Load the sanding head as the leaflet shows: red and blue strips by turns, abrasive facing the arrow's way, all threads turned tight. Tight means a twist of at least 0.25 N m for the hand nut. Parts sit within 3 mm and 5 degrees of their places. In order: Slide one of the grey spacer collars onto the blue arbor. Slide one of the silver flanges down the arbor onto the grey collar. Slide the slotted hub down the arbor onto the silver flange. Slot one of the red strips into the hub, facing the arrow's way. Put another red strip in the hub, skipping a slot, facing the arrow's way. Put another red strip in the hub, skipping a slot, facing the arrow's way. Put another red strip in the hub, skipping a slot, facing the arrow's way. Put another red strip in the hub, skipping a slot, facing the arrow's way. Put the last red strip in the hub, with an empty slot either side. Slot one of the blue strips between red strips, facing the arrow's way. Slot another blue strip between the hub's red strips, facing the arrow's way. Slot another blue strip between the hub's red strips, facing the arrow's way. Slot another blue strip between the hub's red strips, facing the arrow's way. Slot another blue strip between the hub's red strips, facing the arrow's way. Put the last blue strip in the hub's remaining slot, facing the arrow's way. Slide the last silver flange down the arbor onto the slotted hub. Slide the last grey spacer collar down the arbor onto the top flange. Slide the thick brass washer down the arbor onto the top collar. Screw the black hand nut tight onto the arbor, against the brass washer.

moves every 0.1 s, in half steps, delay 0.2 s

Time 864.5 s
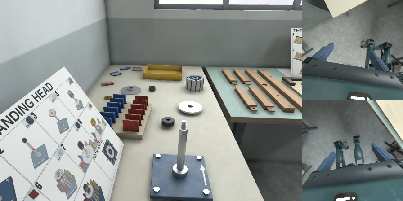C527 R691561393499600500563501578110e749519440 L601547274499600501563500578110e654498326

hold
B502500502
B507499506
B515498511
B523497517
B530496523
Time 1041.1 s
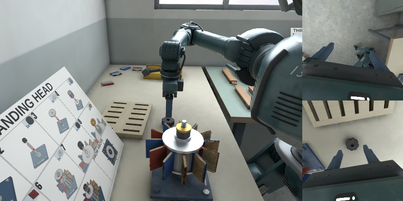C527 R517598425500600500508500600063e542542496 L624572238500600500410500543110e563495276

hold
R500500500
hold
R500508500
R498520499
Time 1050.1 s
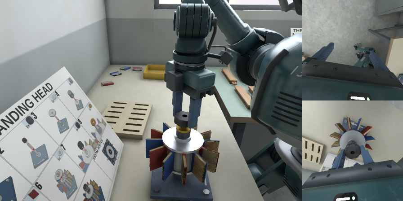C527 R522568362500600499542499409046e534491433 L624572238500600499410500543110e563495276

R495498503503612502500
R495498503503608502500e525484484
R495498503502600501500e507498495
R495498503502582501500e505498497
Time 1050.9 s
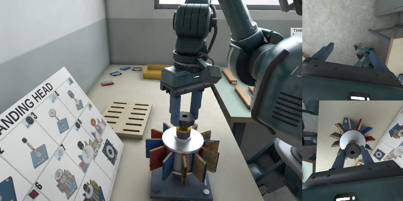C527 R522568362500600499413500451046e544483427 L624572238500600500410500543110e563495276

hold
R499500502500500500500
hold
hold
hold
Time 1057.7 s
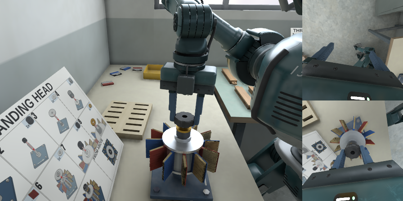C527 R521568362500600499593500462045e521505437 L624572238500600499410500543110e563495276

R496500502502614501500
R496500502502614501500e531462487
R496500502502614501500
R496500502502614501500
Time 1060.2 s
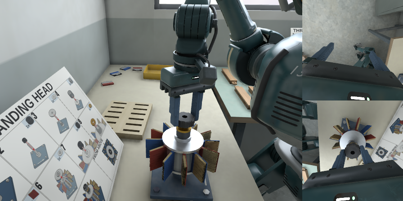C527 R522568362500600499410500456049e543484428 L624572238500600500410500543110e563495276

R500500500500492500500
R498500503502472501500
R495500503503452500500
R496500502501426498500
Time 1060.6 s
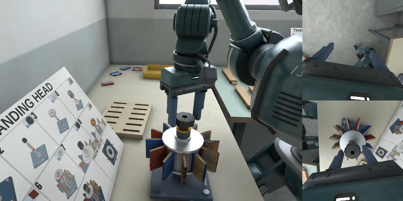C527 R522568362500600499411500454058e542484428 L624572238500600500410500543110e563495276

R500500500498406499500
R502500501500394500500
R500500500500388500500
R500500500501386498500
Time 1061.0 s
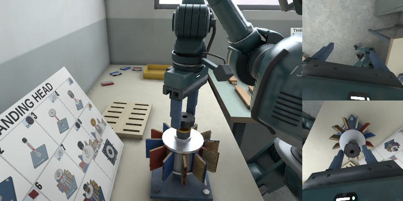C527 R521568362500600500447500415058e536489431 L624572238500600500410500543110e563495276

R500500500501388498500e468532511
R501500498498388499500
R501502498498388499500
R500502500500386500500
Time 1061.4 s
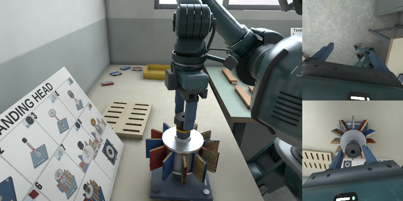C527 R521568362500600500529500404058e528497435 L624572238500600499410500543110e563495276

R500500500500386500500e479532504
R501500498501386498500
R501500498501388498500
R500500500498388499500
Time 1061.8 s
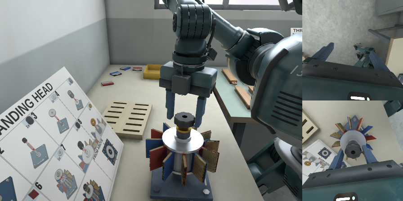C527 R521568362500600500592500460058e522505437 L624572238500600500410500543110e563495276

R500500500498386499500e482532503
R500502500500386500500
R501502498500386500500
R500500500501388498500e487528497
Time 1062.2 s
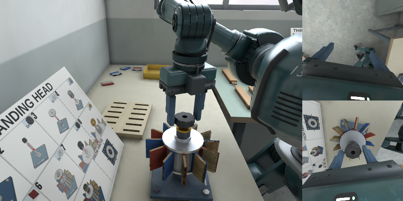C527 R521568362500600500590500544058e517512437 L624572238500600499410500543110e563495276

R502500501501388498500
R501500498500386500500
R501500498498386499500e491524495
R500500500501386498500
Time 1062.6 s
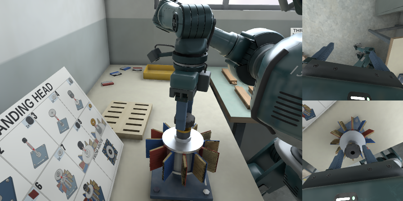C527 R521568362500600500514500599058e513521436 L624572238500600500410500543110e563495276

R499500502501388498500
R500500500500392500500
R501500498498400499500
R501502498500420500500e497510498
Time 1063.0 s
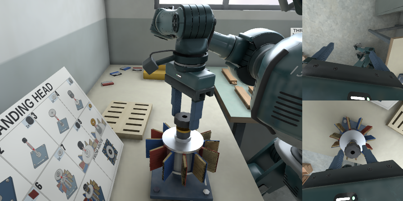C527 R521568362500600500442500582058e512525435 L624572238500600500410500543110e563495276

R500502500500446500476
R500500500500472500500
hold
hold
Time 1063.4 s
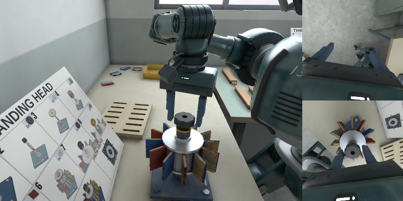C527 R521568362500600500406500535051e511528435 L624572238500600500410500543110e563495276

hold
hold
R500500500500522500500
R500500500500548500500
R500500500500572500500
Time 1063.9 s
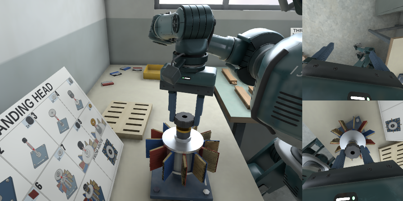C527 R521568362500600500406500533046e511528435 L624572238500600499410500543110e563495276

R500500500500592500500
R500500500502606501500
R500500500502612501500e509472505
R500500500502612501500
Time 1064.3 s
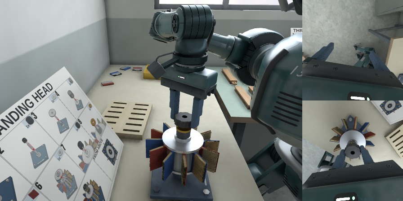C527 R521568362500600500441500580046e512525436 L624572238500600499410500543110e563495276

R500500500502612501500
R500500500502614501500e513468503
R500500500502614501500
R500500500502614501500
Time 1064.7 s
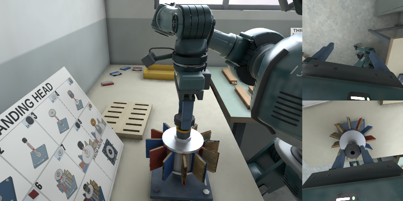C527 R521568362500600499511501599046e513521436 L624572238500600499410500543110e563495276

R500500500502614501500e517466498
R500500500502614501500
R499500502503614500500
R499500502503614500500e519464495
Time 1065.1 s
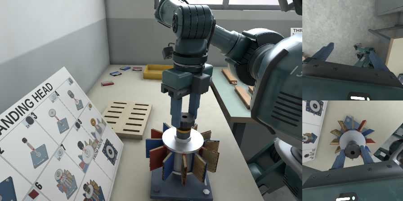C527 R521568362500600499589500546046e518512437 L624572238500600499410500543110e563495276

R497500500502614501500
R497500500502612501500
R497500500502614501500
R497500500502614501500e527462491
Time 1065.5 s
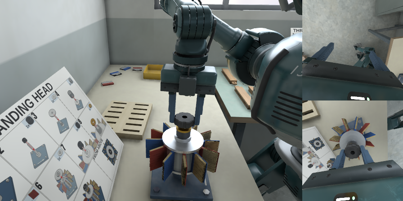C527 R521568362500600499593500462046e522504437 L624572238500600499410500543110e563495276

R496500502502614501500
R496498502502614501500
R496498502502614501500e535462485
R496498502502614501500
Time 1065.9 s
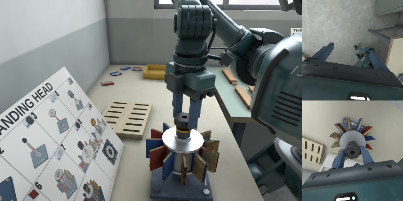C527 R522568362500600499531499405046e528497435 L624572238500600499410500543110e563495276

R496498502502612501500
R495498503502608501500
R495498503502602501500e542466477
R495498503502582501500
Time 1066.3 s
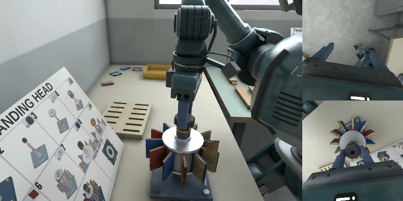C527 R522568362500600499449499414046e536489431 L624572238500600499410500543110e563495276

R495498503502558501500
R495498503502530501500
R495498503502510501500
hold
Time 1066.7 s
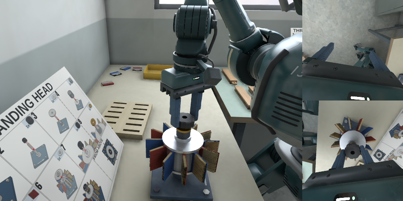C527 R522568362500600499412500453046e541485428 L624572238500600500410500543110e563495276

hold
R500500500500500500500
hold
hold
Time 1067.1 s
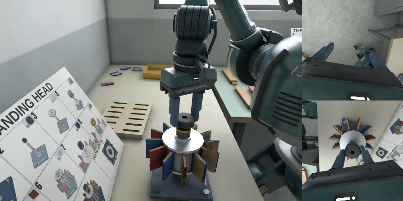C527 R522568362500600499411500455046e542485428 L624572238500600500410500543110e563495276

hold
R499500502500498500512
hold
hold
hold
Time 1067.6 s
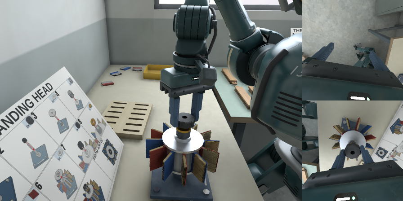C527 R522568362500600499411500455052e541485428 L624572238500600500410500543110e563495276

R500500500500492500500
R499498502503472500500
R496498502503446500500
R497500500500420500500
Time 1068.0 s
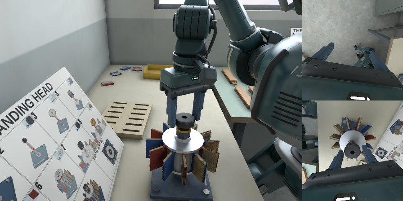C527 R522568362500600499412500453058e541485429 L624572238500600500410500543110e563495276

R500500500500404500500
R500500500500394500500
R500500500501388498500
R500502500501386498500
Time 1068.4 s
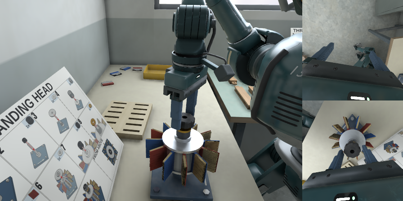C527 R521568362500600500450500413058e535490432 L624572238500600500410500543110e563495276

R501502498498386499500e470534512
R503500500498388499500
R502500501500388500500
R500500500501386498500
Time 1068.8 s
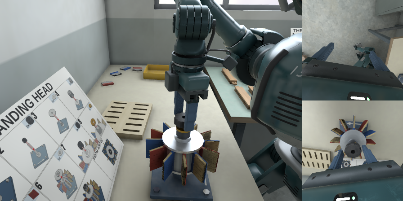C527 R521568362500600500534500406058e527498435 L624572238500600500410500543110e563495276

R501500498501386498500e478532503
R501500498498386499500
R500500500498386499500
R500502500500386500500
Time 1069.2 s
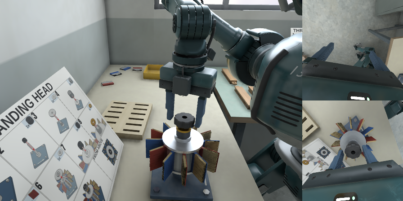C527 R521568362500600500593500464058e521506436 L624572238500600500410500543110e563495276

R500502500500388500500e484528498
R501500498501388498500
R501500498501386498500
R500500500500386500500
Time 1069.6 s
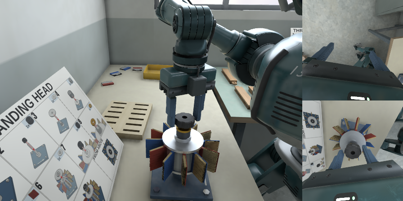C527 R521568362500600500588500548058e517513437 L624572238500600499410500543110e563495276

R500500500498386499500e490524500
R500500500500386497500
R500500500501388498500
R501500498500388500500
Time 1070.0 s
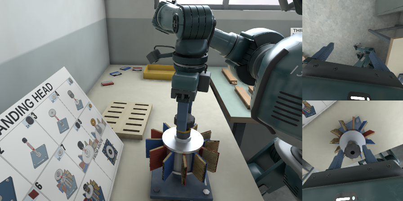C527 R521568362500600500520500598058e514520436 L624572238500600500410500543110e563495276

R501500498500388500500
R500500500500392500500e494522495
R500500500500406500500
R500500500500426500500
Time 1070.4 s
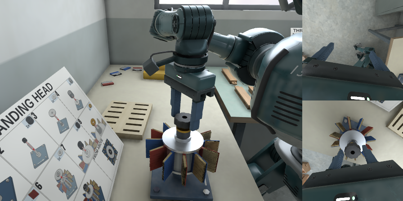C527 R521568362500600500439500579058e511526435 L624572238500600500410500543110e563495276

R500502500501450498476
R500500500500476500500
hold
hold
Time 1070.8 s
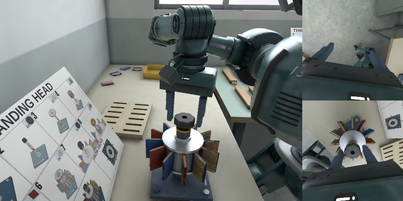C527 R521568362500600500406500534054e511530434 L624572238500600499410500543110e563495276

hold
hold
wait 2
R500500500500522500500
R500500500500548500500e503488502
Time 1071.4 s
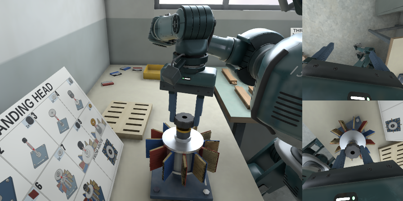C527 R521568362500600500405500531045e510530434 L624572238500600499410500543110e563495276

R500500500500572500500
R500500500500592500500
R500500500500606500500e509472505
R500500500502612501500
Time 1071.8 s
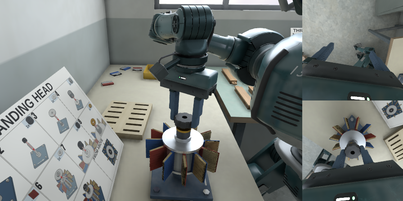C527 R521568362500600500426500567045e511528435 L624572238500600499410500543110e563495276

R500500500502612501500
R500500500502612501500
R500500500502614501500e513468503
R500500500502614501500
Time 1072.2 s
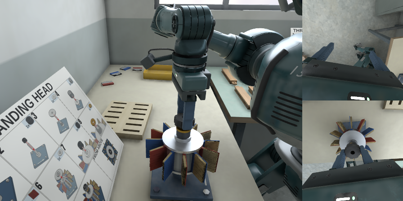C527 R521568362500600499511500599045e513521436 L624572238500600499410500543110e563495276

R500500500502614501500
R500500500502614501500
R500500500502614501500e517464498
R499500502503614500500
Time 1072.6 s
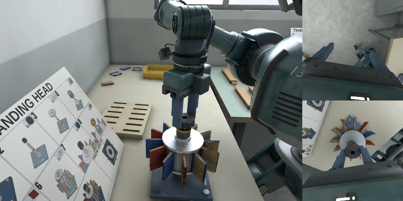C527 R521568362500600499577500564045e515516437 L624572238500600499410500543110e563495276

R499500502503612500500
R497500500503612500500e522464492
R497500500503614500500
R497500500503616500500
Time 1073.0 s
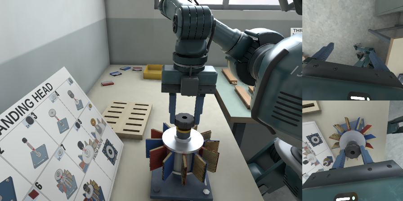C527 R521568362500600499599500484045e519509437 L624572238500600499410500543110e563495276

R497500500503614500500
R496500502503614500500e528462487
R496500502503614500500
R496500502503614500500
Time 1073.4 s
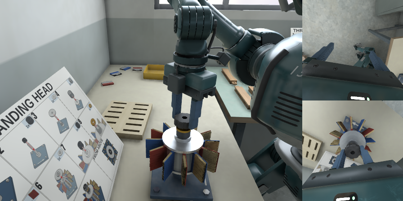C527 R522568362500600499551499414045e524501436 L624572238500600499410500543110e563495276

R496500502503614500500
R495500503503614500500
R495500503501610498500e539464480
R495500503502600501500
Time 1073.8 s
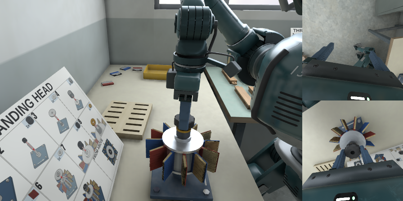C527 R522569362500600499468499405045e531493434 L624572238500600499410500543110e563495276

R495498503502580501500
R495498503502558501500
R495498503502532501500
hold
